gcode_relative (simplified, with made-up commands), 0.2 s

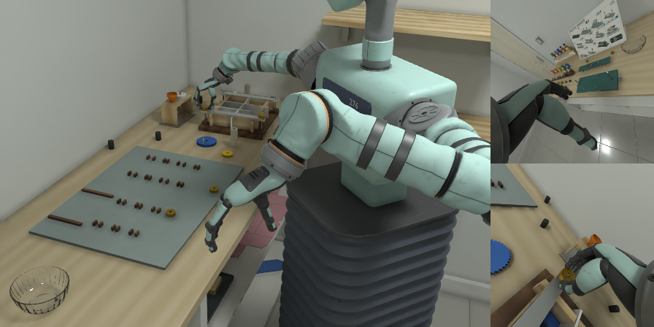R 123 -799 87, 4 4 -100, 84 -55 2, 23, tips 12 21 104, 20 57 106, 5 58 106. L 484 314 361, 0 0 -100, -100 0 0, 81, tips 13 10 103, 18 -89 104, 3 -90 105. Base. Camera 754 893 828, -38 -79 -48, -91 42 2

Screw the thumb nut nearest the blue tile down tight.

T1 G91 G1 X0.4 Y-0.1 Z-0.1 A0.4 B0.4 C-9.0 S6.8
T1 M100 (thumb) 1.3 7.4 -2.9
T1 M100 (index) -1.3 -4.0 -1.7
T1 M100 (middle) 0.0 -2.9 -2.0
